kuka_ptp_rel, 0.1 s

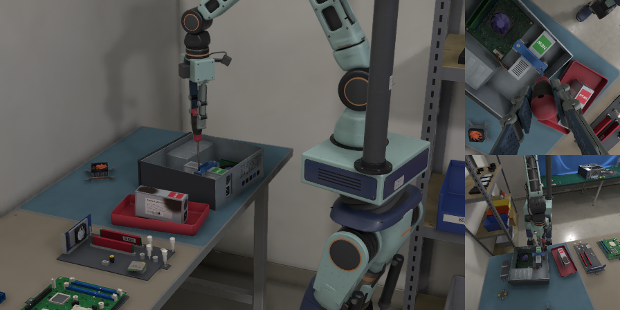R joints -16 22 -3 108 1 50 -53, 475 112 256, 1 0 -100, -91 41 -1, 29. Torso joints 436. Base. Camera -775 1574 945, 56 -73 -38, -79 -61 0

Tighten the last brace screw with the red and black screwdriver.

GRIP(19.5)
